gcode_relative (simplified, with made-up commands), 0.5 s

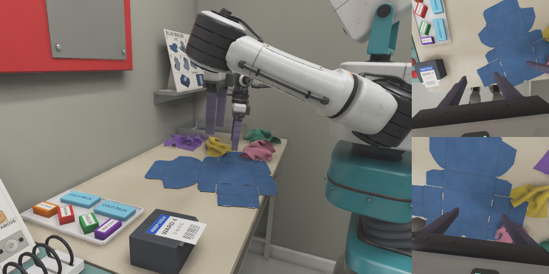R 525 -193 114, 6 3 -100, 46 -89 0, 128. L 455 100 247, 5 -1 -100, 20 -98 2, 82. Base. Camera 74 784 429, 50 -83 -27, -85 -52 3

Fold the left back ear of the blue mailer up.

T1 G91 G1 X-0.2 Y0.0 Z-29.4 A-0.1 B0.0 C0.5 S88.0
T2 G91 G1 X44.6 Y-45.2 Z-116.2 A-1.7 B-3.5 C13.5 S59.8
